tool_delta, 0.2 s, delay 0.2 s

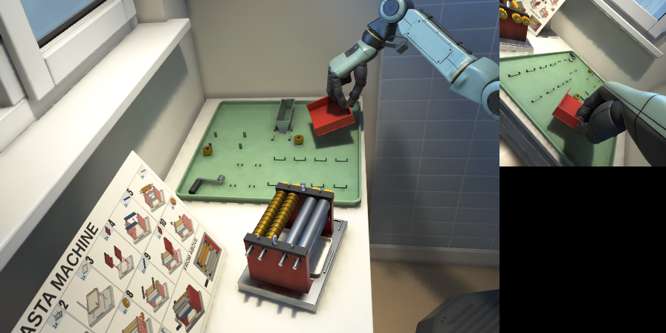R 202 612 1097, 1 100 0, -100 1 -4, 0, tips 19 49 148, 32 64 150, 7 65 150, -14 51 69. Base. Camera 720, -7 59 81, 99 11 0

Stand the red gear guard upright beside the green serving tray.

R501504498502498498500t504531485i495481492m500484491r500501498
